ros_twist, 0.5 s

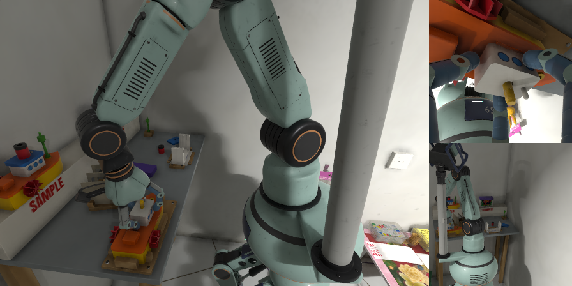R 322 126 75, -10 -22 -97, 1 -97 22, 53, tips 0 -33 146, 31 18 146, -31 18 146. Base. Camera 111 515 495, 8 -88 -46, -99 -11 5

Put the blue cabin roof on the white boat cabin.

twist: {linear: {x: 0.000, y: 0.000, z: 0.005}, angular: {x: 0.00, y: 0.00, z: 0.00}}
gripper: {position: 0.063}
thumb: {thumb_x: 0.000, thumb_y: -0.005, thumb_z: 0.001}
index: {index_x: 0.003, index_y: 0.001, index_z: 0.000}
middle: {middle_x: -0.004, middle_y: 0.002, middle_z: 0.000}
cmd_vel: {linear: {x: 0.000, y: 0.000}, angular: {z: 0.000}}
